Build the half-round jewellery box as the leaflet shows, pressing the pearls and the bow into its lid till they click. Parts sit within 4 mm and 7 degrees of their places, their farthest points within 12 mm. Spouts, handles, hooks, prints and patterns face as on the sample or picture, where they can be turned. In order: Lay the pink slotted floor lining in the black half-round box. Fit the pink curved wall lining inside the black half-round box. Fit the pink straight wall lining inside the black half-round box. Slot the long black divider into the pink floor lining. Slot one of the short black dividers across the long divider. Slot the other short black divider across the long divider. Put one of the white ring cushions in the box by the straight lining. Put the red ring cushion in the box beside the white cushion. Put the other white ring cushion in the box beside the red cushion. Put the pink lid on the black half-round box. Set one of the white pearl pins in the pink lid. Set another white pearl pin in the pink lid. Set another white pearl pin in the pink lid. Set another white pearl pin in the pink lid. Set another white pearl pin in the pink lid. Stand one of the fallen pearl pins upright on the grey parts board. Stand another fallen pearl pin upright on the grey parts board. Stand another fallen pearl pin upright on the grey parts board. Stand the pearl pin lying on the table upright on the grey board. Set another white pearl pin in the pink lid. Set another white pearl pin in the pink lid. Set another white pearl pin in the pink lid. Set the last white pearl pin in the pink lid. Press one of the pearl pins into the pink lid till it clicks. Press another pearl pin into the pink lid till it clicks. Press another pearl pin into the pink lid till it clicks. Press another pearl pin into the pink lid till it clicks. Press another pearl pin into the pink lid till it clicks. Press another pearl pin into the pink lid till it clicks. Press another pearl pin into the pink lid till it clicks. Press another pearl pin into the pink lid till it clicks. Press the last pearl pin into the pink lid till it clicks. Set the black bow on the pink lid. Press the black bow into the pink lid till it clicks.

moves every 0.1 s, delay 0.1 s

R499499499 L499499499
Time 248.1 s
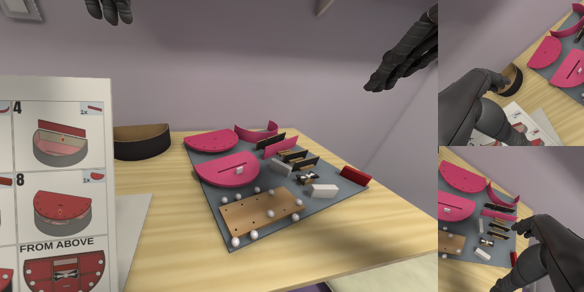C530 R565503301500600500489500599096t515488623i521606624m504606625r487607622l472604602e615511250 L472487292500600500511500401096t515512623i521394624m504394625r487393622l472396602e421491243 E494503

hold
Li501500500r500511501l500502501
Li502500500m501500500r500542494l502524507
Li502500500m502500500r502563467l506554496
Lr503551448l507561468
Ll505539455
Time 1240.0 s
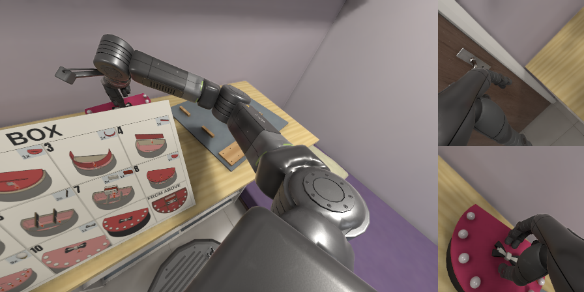C550 R424589360498600503432496573033t515522624i523571626m507571625r490540566l479539559e519563344 L332542257501600499535499406096t515513623i523396625m506394626r490460566l479461559e387535192 E453543

hold
hold
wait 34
R501495500499500499500
R502490499498500499500
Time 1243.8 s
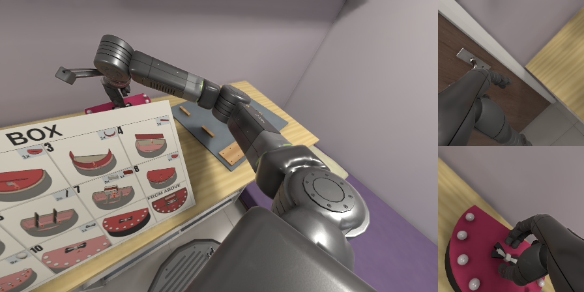C550 R424588360498600503432497573033t515522624i523571626m507571625r490540566l479539559e518563344 L332542257501600499535499406096t515513623i523396625m506394626r490460566l479461559e387535192 E453543

R504487499498500499500
R505489500498500499500
R504493501499500499500
hold
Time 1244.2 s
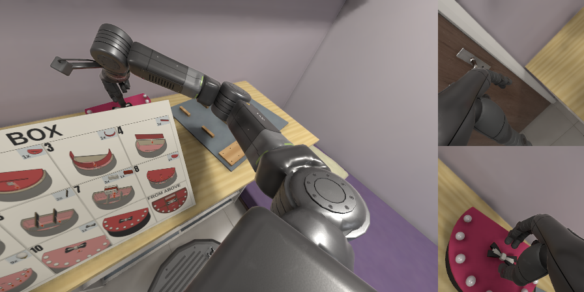C550 R425584360499600500432500573033t515522624i523571626m507571625r490540566l479539559e518561345 L332542257501600499535499406096t515513623i523396625m506394626r490460566l479461559e387535192 E453543

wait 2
Rt500502500i501497500m500498500
Rt500505500i501494500m500495500
Rt500505500m500495500
Rt500505500i500494500m500494500
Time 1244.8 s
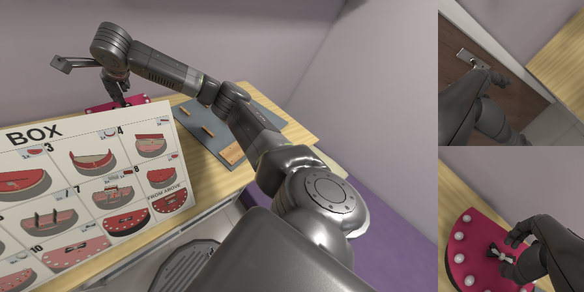C550 R425584360500600500432500573029t515524624i524568626m507569626r490540566l479539559e518561345 L332542257501600499535499406096t515513623i523396625m506394626r490460566l479461559e387535192 E453543

Rt500505500i500494500m500494500
Rt500504500i500494500m500494500
Rt500504500i500494500m500494500
Rt500505500i500494500m500494500
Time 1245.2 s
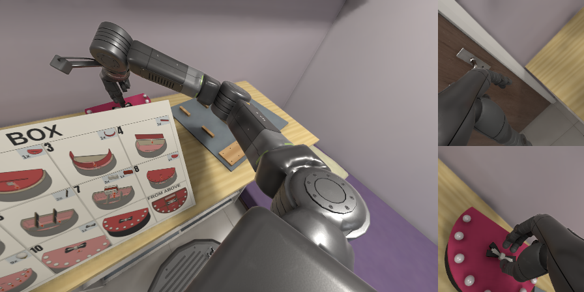C550 R425584360500600500432500573014t515531624i524560626m507561626r490540566l479539559e518561345 L332542257501600499535499406096t515513623i523396625m506394626r490460566l479461559e387535192 E453543

Rt500505500i500493500m500494500
Rt500505500i499493500m500494500
Rt500505500m500494500
Rt500505500
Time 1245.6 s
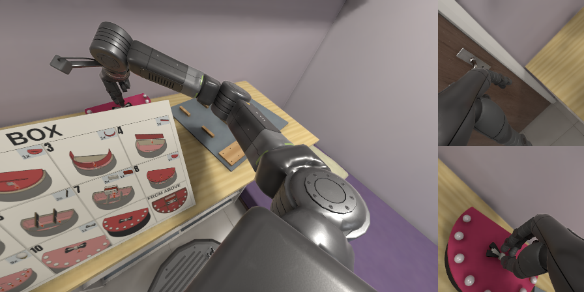C550 R425584360500600500432500573003t515536625i524553626m507554626r490540566l479539559e518561345 L332542257501600499535499406096t515513623i523396625m506394626r490460566l479461559e387535192 E453543

Rt500505500
Rt500503499i500498499m499498499
Rt501510496i499495498m499495497r500500499l500500499
Rt501515494i498492497m499493496r500500497l500500497
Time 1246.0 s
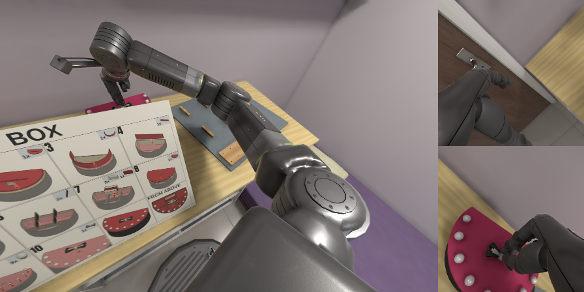C550 R425584360500600500432500573000t515540625i524550626m506550626r490540566l479539559e518561345 L332542257501600499535499406096t515513623i523396625m506394626r490460566l479461559e387535192 E453543

Rt501511496i499495498m500495497l501500497
Rt500503499i500498499m500499499r500500497l501501497
Rr500500497l501501498
R502502499r500500497l500500498
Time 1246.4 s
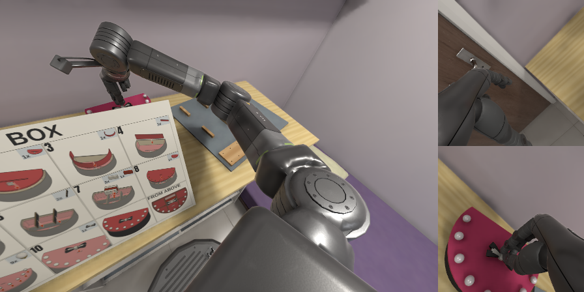C550 R425584360500600500432500573000t515542624i524550625m506550625r490540563l479540556e518561345 L332542257501600499535499406096t515513623i523396625m506394626r490460566l479461559e387535192 E453543

R502505499t500503499r500501498l500501498
R502508500l500501499
R501508500
R502510499t500506498i499497499m500497499l500500501e501502500
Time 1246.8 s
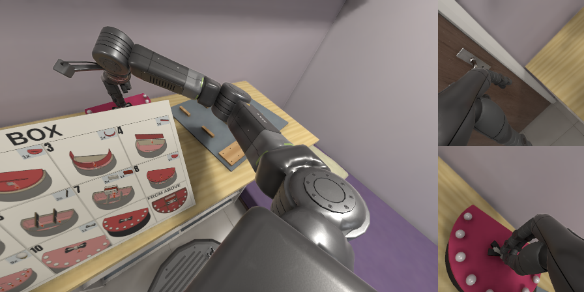C550 R425586360499600500432499573000t515541624i524550625m506550625r490541560l479541554e518562345 L332542257501600499535499406096t515513623i523396625m506394626r490460566l479461559e387535192 E453543

R502513499t502519492i497491496m499491495
R503516499t504530485i495485493m498486492r499501499l500500499
R503520499t504532483i495484492m498485491r499501498
Rr500501497l500501498
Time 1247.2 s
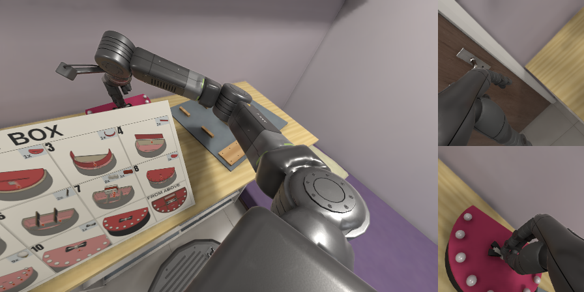C550 R424587361497600501432497573000t515545623i523549625m506548624r490542560l479541554e518562346 L332543258501600499535499406096t515513623i523396625m506394626r490460566l479461559e386535193 E453543

R504520499l500501498
R504517500r500501498
R504513500l500500499
R504505501l500500499
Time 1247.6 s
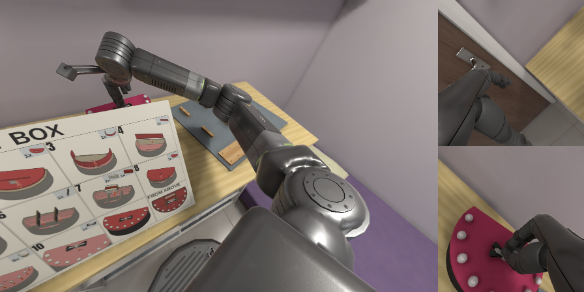C550 R424587361497600501432497573000t515545623i522549625m506548624r490543557l478542552e518562346 L332543258501600499535499406096t515513623i523396625m506394626r490460566l479461559e386535193 E453543

R504496501r500500499
R503487501t505529484
R502479500500500499500
R501479499
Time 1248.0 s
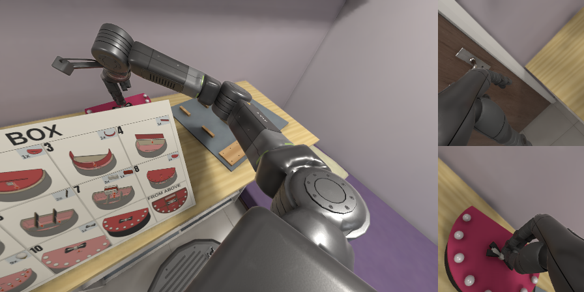C550 R425584360500600500432500573000t515546623i522550625m506547624r490543556l478542551e519561345 L332542258501600499535499406096t515513623i523396625m506394626r490460566l479461559e387535192 E453543

R501484499
R501492500
hold
R501499500t503522488i498486494m498490494r499501498l500501499
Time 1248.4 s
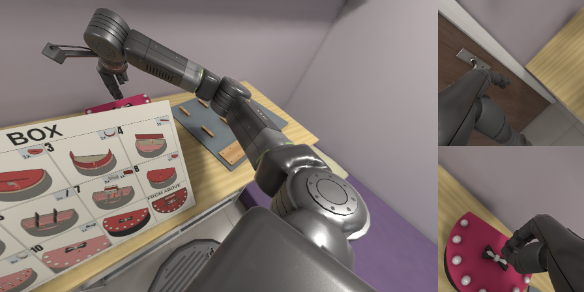C550 R425579360500600500432500573000t515546623i522550625m506547624r490543556l478542551e517558345 L332542257501600499535499406096t515513623i523396625m506394626r490460566l479461559e387535192 E453543

Rt502514493i499491496m499494497l500501498
Rt500506497i499496499m498498499r500501498
Rt498497500i498502501m497502501r500501498l500501499
R501497500t499495500i500503500m499505501r500501500l501500500
